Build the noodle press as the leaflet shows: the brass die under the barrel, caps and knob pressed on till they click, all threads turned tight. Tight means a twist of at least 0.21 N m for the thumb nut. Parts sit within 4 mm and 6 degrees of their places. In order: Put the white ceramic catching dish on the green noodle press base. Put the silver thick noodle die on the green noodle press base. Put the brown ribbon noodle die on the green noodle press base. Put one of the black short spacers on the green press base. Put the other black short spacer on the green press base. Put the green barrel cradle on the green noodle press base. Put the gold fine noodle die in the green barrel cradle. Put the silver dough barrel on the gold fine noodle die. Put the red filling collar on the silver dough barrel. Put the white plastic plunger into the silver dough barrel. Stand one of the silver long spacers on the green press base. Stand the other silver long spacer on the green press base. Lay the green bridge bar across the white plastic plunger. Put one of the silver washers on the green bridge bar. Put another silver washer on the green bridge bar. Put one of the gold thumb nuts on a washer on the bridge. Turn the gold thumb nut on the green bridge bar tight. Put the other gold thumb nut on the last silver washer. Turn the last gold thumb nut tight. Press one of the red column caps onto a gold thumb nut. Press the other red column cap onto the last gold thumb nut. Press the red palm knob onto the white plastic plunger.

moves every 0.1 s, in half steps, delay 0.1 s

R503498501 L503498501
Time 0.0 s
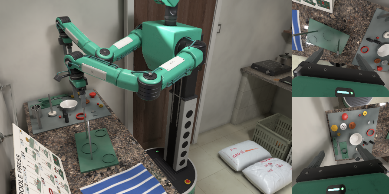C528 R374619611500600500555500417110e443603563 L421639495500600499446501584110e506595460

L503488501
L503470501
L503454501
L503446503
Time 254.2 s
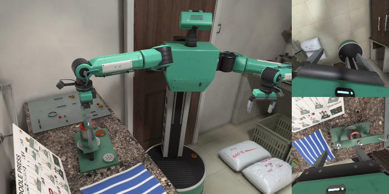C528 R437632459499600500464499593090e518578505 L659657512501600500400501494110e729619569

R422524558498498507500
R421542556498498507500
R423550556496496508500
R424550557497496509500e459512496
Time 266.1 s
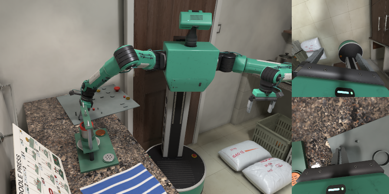C528 R404694541469594487461500592008e478583509 L659656512501600500400501494110e729620569

R501500502
hold
hold
hold
R501496502
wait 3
R501496502
hold
R501496502
hold
R501500502500500500540
R501500502500500500540
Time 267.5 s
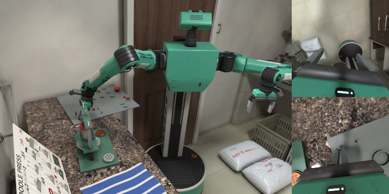C528 R404694541469594487461500592008e478582509 L659656512501600500400501494110e729620569

R501500502500500500540
R501498502500500500540
R501500502500500500538
hold
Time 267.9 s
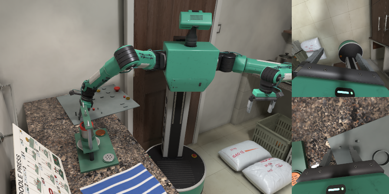C528 R404694541469594487461500592079e478583508 L659656512501600500400501494110e729620569

hold
hold
R499494503
R499480503
R499468503498498501500
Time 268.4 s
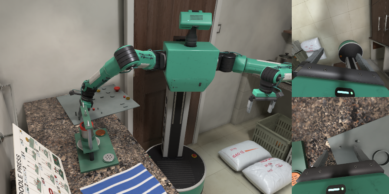C528 R404693541469594487461500592086e479581509 L659656512501600500400501494110e729620569

R490468509498490501500
R482476516500484500500
R476488518500482500500e473496513
R476496518500482500500
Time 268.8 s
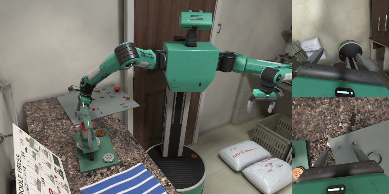C528 R402688543469594484455500589086e478579510 L659657512501600500400501494110e729620569

R482500516500484500500
R485498513500488500500
R492498507500494500500
hold
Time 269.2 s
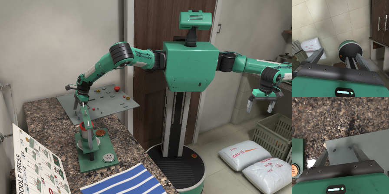C528 R397687546471594481444500583086e472580512 L659656512501600500400501494110e729620569

hold
hold
hold
hold
R499500503
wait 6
R501516504
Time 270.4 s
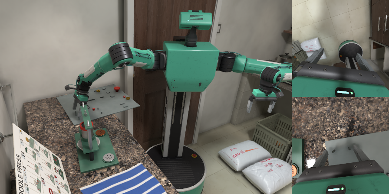C528 R397688546471594481444500583086e471580512 L659656512501600500400501494110e729620569

R501532504
R499538503
R499532503e485520500
R499518504
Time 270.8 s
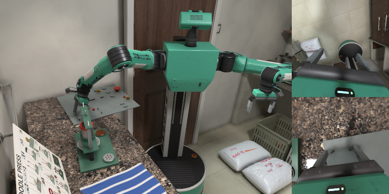C528 R397693546472594481444500583086e469584512 L659656512501600500400501494110e729620569

hold
hold
hold
R501498502500498500460
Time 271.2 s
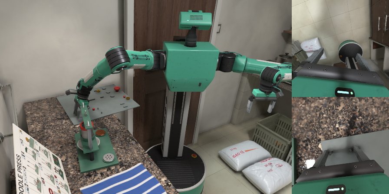C528 R397696546471594481444500583086e467586512 L659656512501600500400501494110e729620569

R501500502500500500460
R499500503500500500460
R501500502500500500490
R501500502500500500490
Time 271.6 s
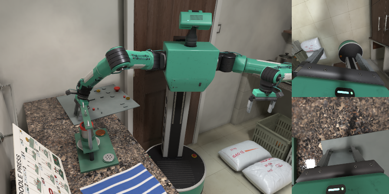C528 R397696546472594480443500582068e467586512 L659656512501600500400501494110e729620569

R501500502500500500490
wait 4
R501496502
R501494502
R501492502
R503490503
R506492505
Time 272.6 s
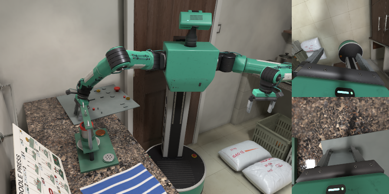C528 R397695546471594480443500582068e468585512 L659656512501600500400501494110e729620569

R511496507
R516498512
R519498515
R522498518
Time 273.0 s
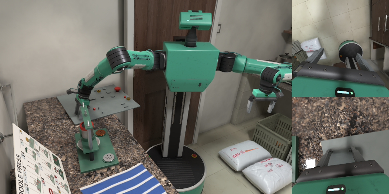C528 R399695546471594480443500582068e469585512 L659656512501600500400501494110e729620569

R523498520
R519498521
R516498518
R513498515
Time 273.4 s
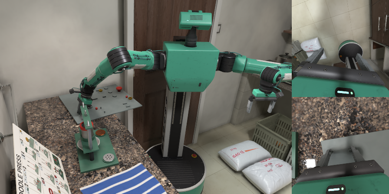C528 R402695549471593479443500582068e470585511 L659656512501600500400501494110e729620569

R510498512
hold
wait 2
R507500510
R512500513e503494501
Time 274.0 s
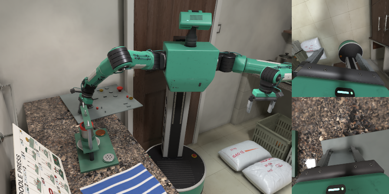C528 R403694549471594479443500582068e470585511 L659656512501600500400501494110e729620569

R515500514e503494501
R516498516e506498498
R513498515
R512500513
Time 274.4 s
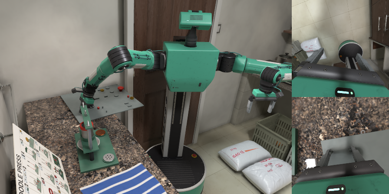C528 R405694550471593479443500582068e470584511 L659656512501600500400501494110e729620569

R512500511
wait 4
R507502510
R507506510
R507508510
R507510510
